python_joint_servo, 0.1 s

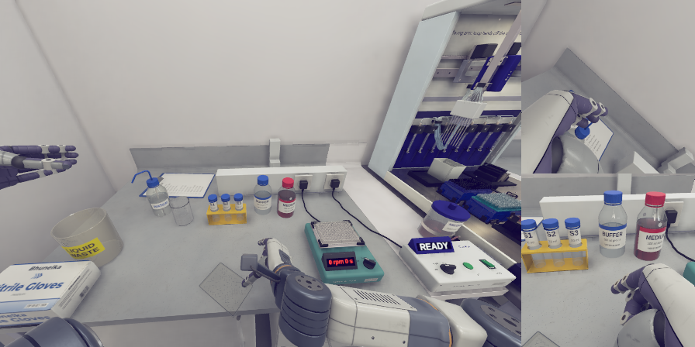R joints 64 11 -86 127 -164 84 -65, 384 165 89, 5 62 -78, 99 7 12, 68, tips 15 -10 124, 15 103 125, 6 44 74, -10 40 66, -21 39 60. L joints -19 49 100 126 85 -93 83, 272 549 369, 87 -43 -24, -43 -90 7, 96, tips 15 12 123, 21 -106 124, 4 -106 125, -13 -107 122, -28 -104 102. Torso joints 671. Base. Camera 132 36 527, 79 35 -51, 40 -92 0
right.servo_j([1.125, 0.191, -1.494, 2.219, -2.864, 1.460, -1.128])
right.gripper.move(0.068)
right.move_thumb(0.015, -0.010, 0.124)
right.move_index(0.015, 0.103, 0.125)
right.move_middle(0.006, 0.044, 0.074)
right.move_ring(-0.010, 0.040, 0.066)
right.move_little(-0.021, 0.039, 0.060)
left.servo_j([-0.325, 0.858, 1.750, 2.200, 1.482, -1.616, 1.445])
left.gripper.move(0.096)
left.move_thumb(0.015, 0.012, 0.123)
left.move_index(0.021, -0.106, 0.124)
left.move_middle(0.004, -0.106, 0.125)
left.move_ring(-0.013, -0.107, 0.122)
left.move_little(-0.028, -0.104, 0.102)
torso.move(0.671)
base.move(0.000, 0.000, 0.000)

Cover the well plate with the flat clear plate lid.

right.servo_j([1.232, -0.003, -1.642, 2.167, -2.865, 1.604, -0.830])
right.move_middle(0.006, 0.044, 0.075)
right.move_ring(-0.010, 0.040, 0.067)
right.move_little(-0.021, 0.038, 0.060)
left.servo_j([-0.324, 0.854, 1.750, 2.199, 1.484, -1.616, 1.440])
torso.move(0.672)
